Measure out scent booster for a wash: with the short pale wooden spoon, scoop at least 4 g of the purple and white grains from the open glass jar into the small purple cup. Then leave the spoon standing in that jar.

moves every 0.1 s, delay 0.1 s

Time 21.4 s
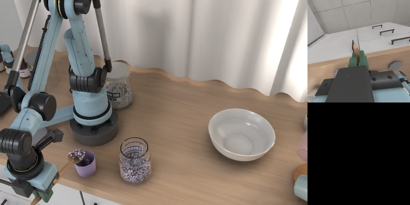C541 R435666354496599511406493533010

R507488503494500517500
R507488503493500517500
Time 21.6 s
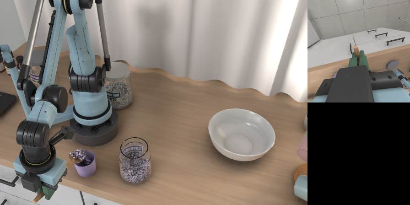C541 R436663355483598507407482533010

R507488504493500517500
R508488505492501517500
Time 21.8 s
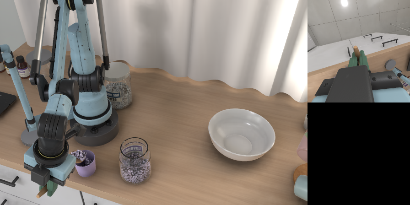C541 R438661355471596501410472534010

R508487506491502516500
R508487507490502515500
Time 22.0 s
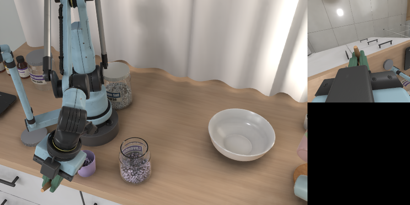C541 R439658356459591496415464537010

R507486508490503515500
R507486509490503514500
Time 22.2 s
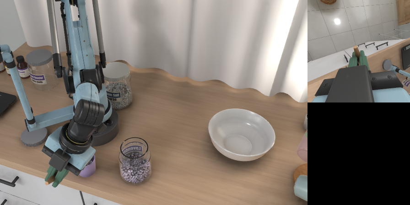C541 R441655358449586489420457541010

R507486510489504513500
R506485510489504513500
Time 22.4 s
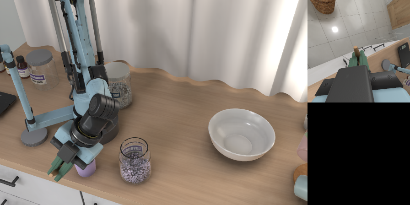C541 R443652360441579484425453547010

R504482507492503509500
R502478504496502504500
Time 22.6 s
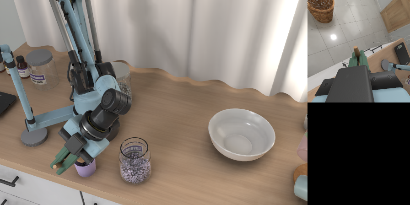C541 R444649362433572480431450553010

R505472501498501500500
R511468500499500497500
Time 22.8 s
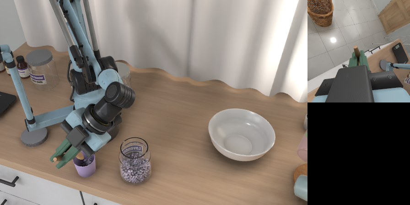C541 R444644363432570479432451555010

R520468501498499494500
R528471501496499492500
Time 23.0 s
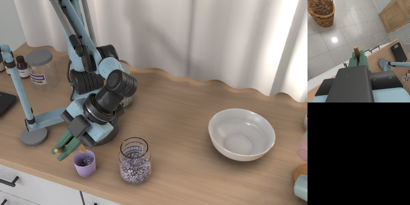C541 R447636363434572478431453555010

R534475501495499490500
R537478501495499489500
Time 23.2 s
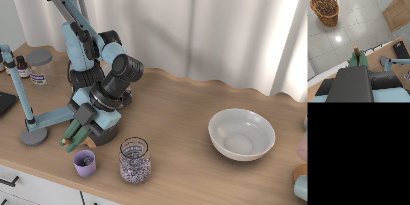C541 R454631363439575475428460556010

R540483502494498490500
R540490503493498491500
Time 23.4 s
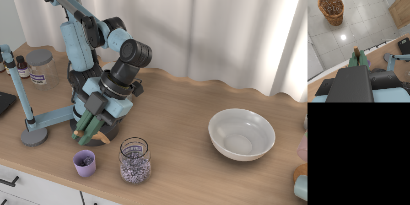C541 R462626363445579472424468557010

R535501504492498492500
R530512506491498495500
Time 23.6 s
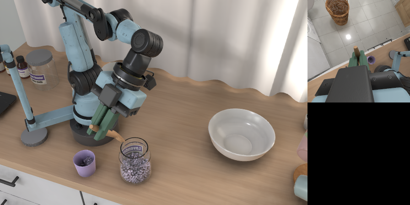C541 R470624364451580467422476557010

R519523509490499499500
R509529512489500502500
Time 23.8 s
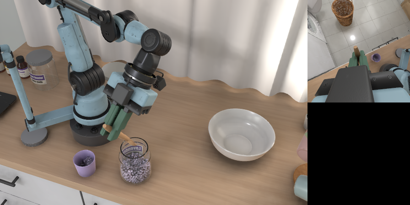C541 R476628366453579460420482558010

R505532513490500503500
R504530512492500503500
